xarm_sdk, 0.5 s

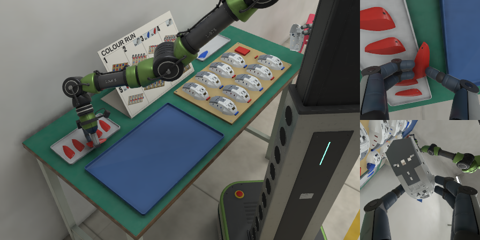R 514 -112 179, -37 92 15, -62 -36 70, 54, tips 0 -36 145, 12 36 146, -12 36 146. L 40 776 15, -3 -1 -100, -90 -44 3, 18, tips 0 18 129, 12 -18 130, -12 -17 130. Base. Camera -892 500 1050, 71 -4 -70, -5 -100 0
right.set_servo_cartesian([514.2, -111.8, 178.7, 78.1, 44.7, -166.6])
right.set_gripper_position(366)
right.move_thumb(0.0, -35.6, 144.7)
right.move_index(11.5, 36.2, 146.3)
right.move_middle(-11.5, 35.5, 146.3)
left.set_servo_cartesian([40.1, 776.2, 14.8, 178.1, 0.2, -63.6])
left.set_gripper_position(124)
left.move_thumb(0.0, 18.1, 129.2)
left.move_index(11.5, -17.6, 130.3)
left.move_middle(-11.5, -17.2, 130.3)
base.move(0.0, 0.0, 0.0)

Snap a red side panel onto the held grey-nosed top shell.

right.set_servo_cartesian([514.1, -113.1, 178.6, 77.9, 44.7, -166.8])
right.set_gripper_position(264)
right.move_thumb(0.0, -15.3, 140.6)
right.move_index(11.5, 17.9, 142.4)
right.move_middle(-11.5, 19.5, 143.3)
left.set_servo_cartesian([40.5, 774.7, 60.3, 178.1, 0.2, -63.7])
left.set_gripper_position(109)
left.move_thumb(0.0, 16.3, 129.4)
left.move_index(11.5, -16.2, 129.9)
left.move_middle(-11.5, -16.6, 130.1)
base.move(0.0, -0.1, 0.0)
